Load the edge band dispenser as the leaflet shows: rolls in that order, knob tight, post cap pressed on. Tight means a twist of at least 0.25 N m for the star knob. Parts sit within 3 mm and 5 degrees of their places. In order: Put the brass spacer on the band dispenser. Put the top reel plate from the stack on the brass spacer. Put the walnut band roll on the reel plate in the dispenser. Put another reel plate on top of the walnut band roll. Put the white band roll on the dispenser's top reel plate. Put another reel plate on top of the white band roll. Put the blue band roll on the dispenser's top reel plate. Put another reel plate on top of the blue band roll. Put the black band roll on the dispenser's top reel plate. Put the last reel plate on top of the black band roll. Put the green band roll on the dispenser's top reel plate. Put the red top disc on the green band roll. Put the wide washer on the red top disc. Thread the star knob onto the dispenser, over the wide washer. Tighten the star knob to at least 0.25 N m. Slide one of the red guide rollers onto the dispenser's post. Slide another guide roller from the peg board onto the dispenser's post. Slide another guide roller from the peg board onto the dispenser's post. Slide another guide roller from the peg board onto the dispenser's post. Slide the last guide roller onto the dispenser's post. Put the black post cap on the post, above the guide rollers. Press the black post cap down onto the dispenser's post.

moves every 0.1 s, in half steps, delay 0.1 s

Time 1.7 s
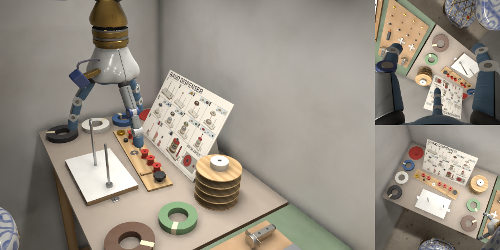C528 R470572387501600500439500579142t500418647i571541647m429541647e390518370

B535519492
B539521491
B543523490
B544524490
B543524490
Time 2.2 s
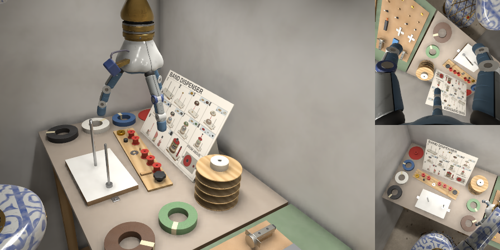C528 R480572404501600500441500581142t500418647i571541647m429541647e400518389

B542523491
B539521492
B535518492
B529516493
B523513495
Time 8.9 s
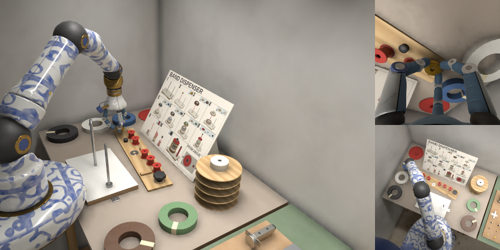C528 R429659547500600500448500585027t500474646i512507642m480514646e417552478

R489426423500516500500
R489424413500518502500t500508497m506489496
R487424412498518501500
R486424412498518501500
R486426412498518501500
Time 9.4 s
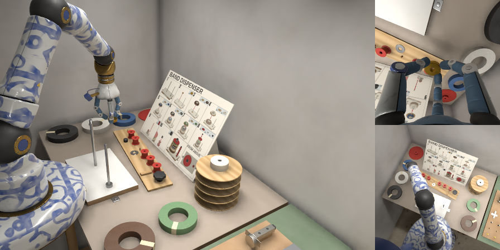C528 R427639527500600501460499592027t500474646i512507642m479513646e412532459

R488426410498516501500
R487426412498516501500
R487428414498518501500
R486432416498518501500
R487436420496516501500
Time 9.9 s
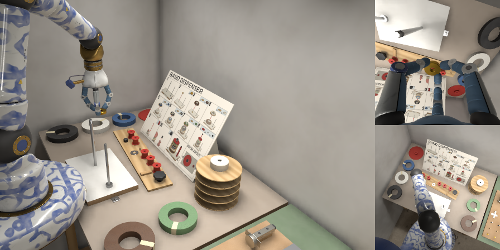C528 R423619504500600502475498597027t500474646i512507642m479513646e403519433

R489440429496514501500m505489496
R494454445498510500500
R495468462498508500500
R497482481
hold
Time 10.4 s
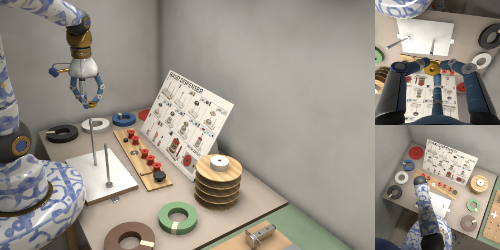C528 R421606487500600501486499599028t500474646i512507642m478513646e395516414

hold
hold
R500514498500500502500
R499530496
R499540496
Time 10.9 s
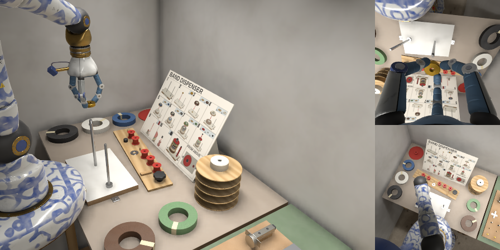C528 R421606486500600500486500599028t500474646i512507642m478513646e395516414

R497540495
R499538498500500502500
R499532498
R500526498
R499522498
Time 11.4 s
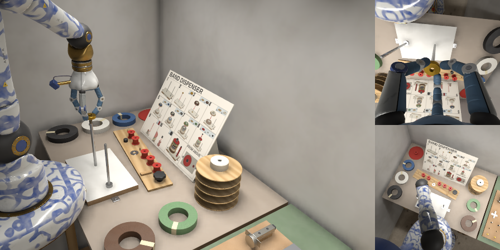C528 R421616486498600500486500599028t500474646i512507642m478513646e396516417

R500520500499500496500
R500522502498500493500
R498528500495500486500
R498532500491500479500
R498534501489500477500
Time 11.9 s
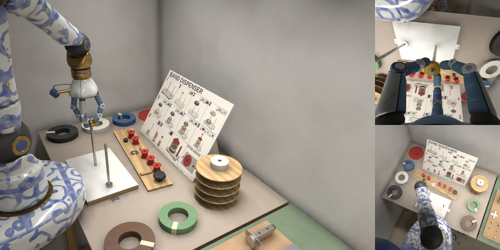C528 R420623485504600498486503599028t500474646i512507642m478513646e398517421

R500536502490500475500
R500536500490500475500
R498534500492500475500
R498534501492500475500
R500536502491500477500
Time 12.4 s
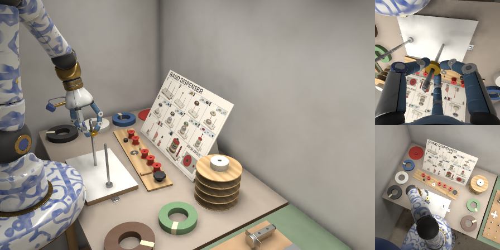C528 R420633486526596489489515598028t500474646i512507642m478513646e399518432

R500538502492498482500
R500540500495498488500
R500542500
R502544500500500498500
R500544500
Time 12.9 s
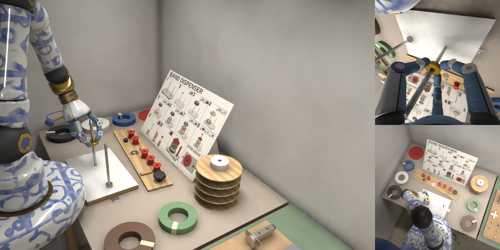C528 R420644486539591483491522597028t500474646i512507642m478513646e400523445

R500544500e494518538
R502544500
R502542500
R502538500
R502530500t500506498m505493498
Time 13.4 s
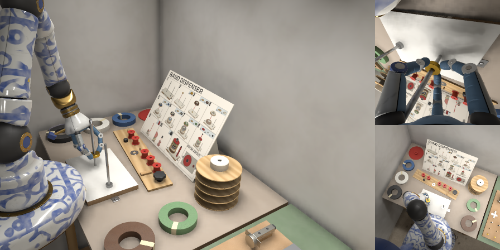C528 R420656486539590483491522597028t500474646i512507642m478512645e400528456

R500516500t500502499m501497499
R500502500t500499500m499500500
Rt500499500i501501500m499501500
R502496500t500498500i502501500m498501500
R502496500t500498500i503502500m497501500
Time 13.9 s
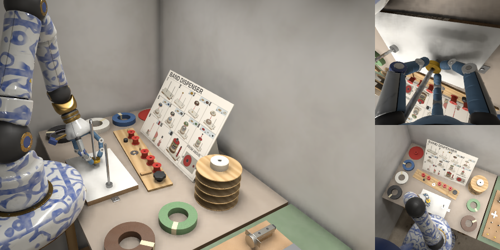C528 R420660485539591484491522597029t500472646i512507642m478513646e399530459

R500496500t500494500i511506502m494503500
R498496500i513508503m494503500
R500496500i513507504m495503501
R500496500t500498501i509505503
R500496500
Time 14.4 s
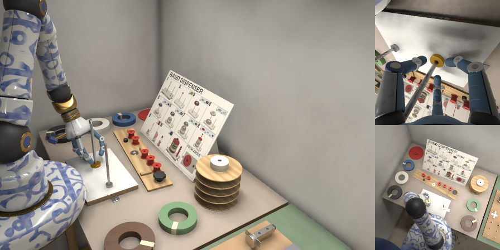C528 R420659486539591484491522597047t500466646i525514645m472516646e399530458

Ri503502501m499501500
hold
hold
R500484500
R500466500
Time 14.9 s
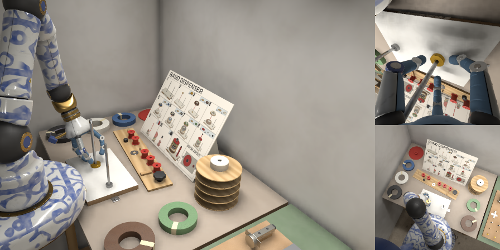C528 R420658486539591484491522597053t500465647i530517647m470517646e399529458

R499444498
R498428500
R498412500
R498400500
R498392500
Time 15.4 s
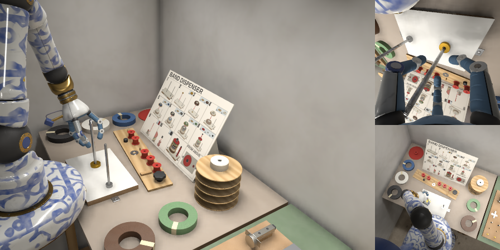C528 R420639486539591484490521597053t500465647i530517647m470518646e399522444

R500392502t500497500i502501500m498501500
R500392500t500492500i507504500m493504500
R509398498498502501500t500487500i511506500m489506500
R538422489499502504500
R573452480500502506500
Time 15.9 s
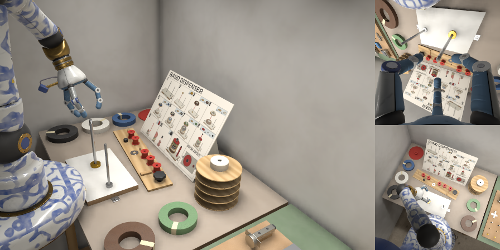C528 R421611486538591485490521597070t500456647i537521647m463522647e396517424

R591480474502500507500
R596500473504500507500
R598510472504500507500
R603516469502500509500
R608520466504500509500
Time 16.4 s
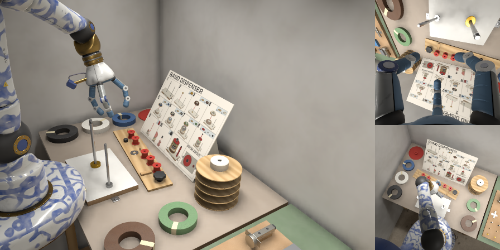C528 R446609479531594487489517598079t500452647i541523647m459524646e397516418

R612524467504500507500
R614524465504500507500
R614526465504500507500
R616526466506500508500
R614526465506500508500
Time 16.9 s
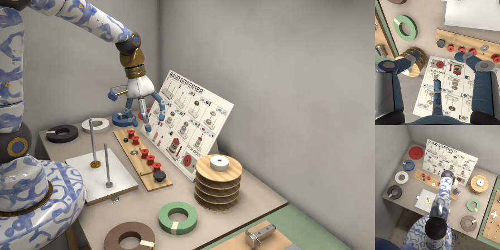C528 R476615470522597490488513598079t500452647i541523647m459524646e406518426

R616526466504500507500
R616528466504500507500
R616528466504500507500
R612526467504500507500
R601524470504500507500
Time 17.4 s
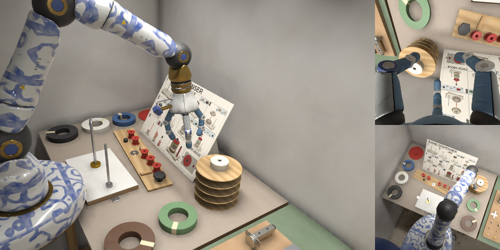C528 R507622461513599494487508599079t500452647i541523647m459524646e427526435

R585522474505500505500
R563516481503500503500
R542510488501500502500
R522506495
hold
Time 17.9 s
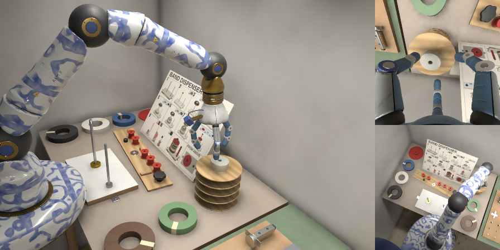C528 R525627456507600496487505599079t500452647i541523647m459524646e445537436

hold
hold
hold
R502512499
R503526497
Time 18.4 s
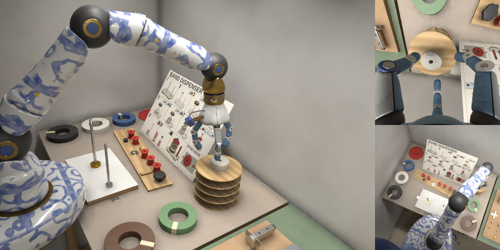C528 R525627456508600497487504599079t500452647i541523647m459524646e446537436

R503536497
R500538498t500503500i498499500m502499500
R500532498t500509500i493496500m507496500
R500522498t500512500i490494500m510494500
R500510500t500512500i490494500m510494500
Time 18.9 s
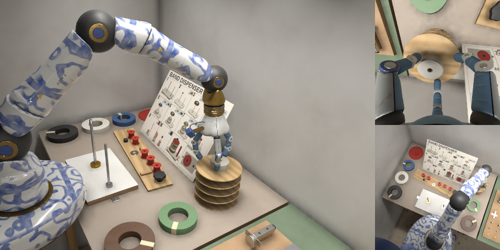C528 R526636455507600496487505599071t500457647i538522647m462522646e449540437

Rt500510500i489494500
Rt500503498i498499499m503498499
Rt500506498i496498498m507494498
Rt500509497i493496497m512490496
Rt500511497i492495497m513490496
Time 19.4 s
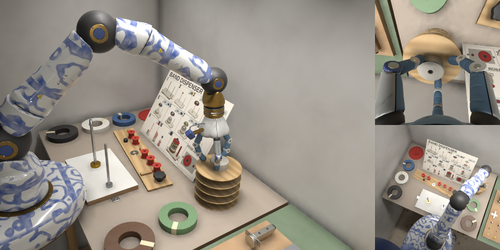C528 R526637455508600497487504599058t500462647i528516645m466521647e449540437

Rt500513497i492496498m514489496
Rm512488497
Ri498499499
Rm510486497
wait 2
R500484500t500511497m510485496
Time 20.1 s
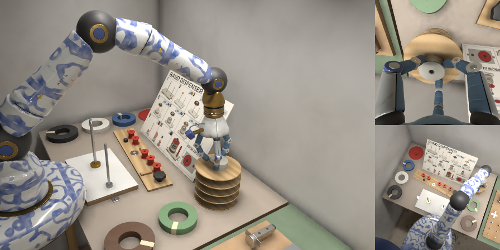C528 R525637455508600497487504599049t500464647i519511643m468523646e449540437

R498466500
R491448502
R478442507
R447450515
R415464526
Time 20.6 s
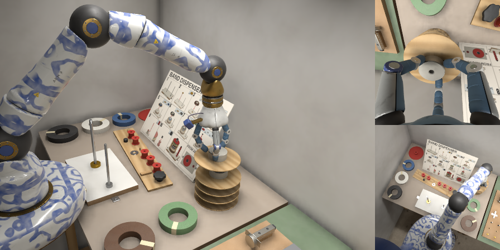C528 R523627456508600497487504599049t500464647i519511643m468523646e445536436

R399472532m510484496
R395476533
R393478530
R393476532
R393476532
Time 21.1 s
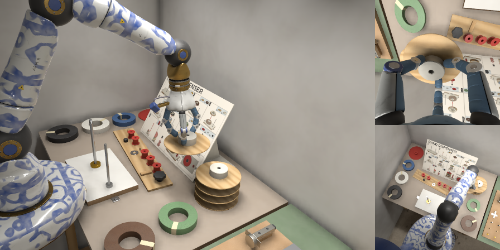C528 R497620463509600497487504599049t500463647i519511643m467522647e425524433

R395478533
R395480533
R392480534501500502500
R393480532
R393478532
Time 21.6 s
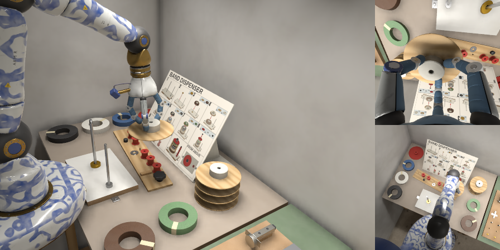C528 R469614472509600497487504599049t500463647i519511643m467522647e407518424

R395480533m510484496
R396484533
R399490532
R402496528
R407502526
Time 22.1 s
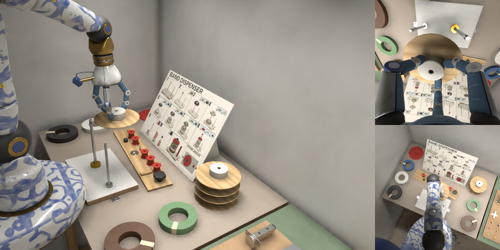C528 R440609480508600497487504599050t500463647i519511643m467521647e397516416

R415508524500500502500
R435510518
R455508513
R478504507500498500500
hold
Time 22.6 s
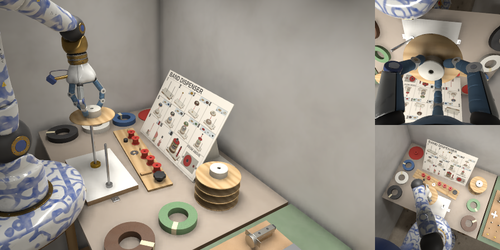C528 R421611486508600497487504599050t500463647i519511643m467521647e394516415

R500500500500500502500
hold
hold
R500506498
R500514498
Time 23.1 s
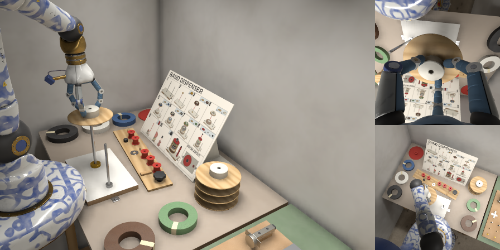C528 R420611486508600497487504599050t500463647i519511643m467521647e395516415

R500516498
R500514500
R500512500
R500510500
R500506500
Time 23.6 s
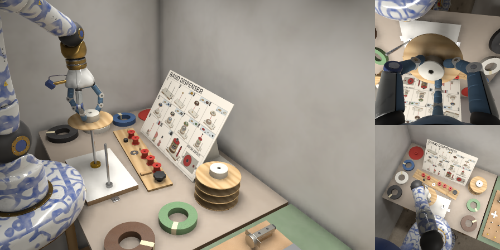C528 R420615486508600497486504599050t500463647i519511643m467521647e395516417

hold
hold
hold
R500510500
R500522500
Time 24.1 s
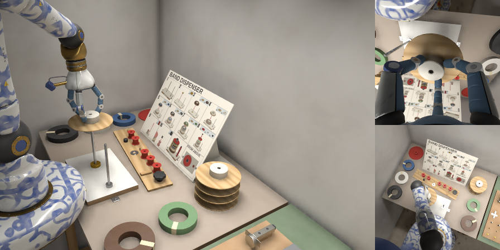C528 R420616486508600497486504599050t500463647i519511643m467521647e395516417

R498528501500500498500
R493528502
R491528504
R491528504
R491528504500500498500
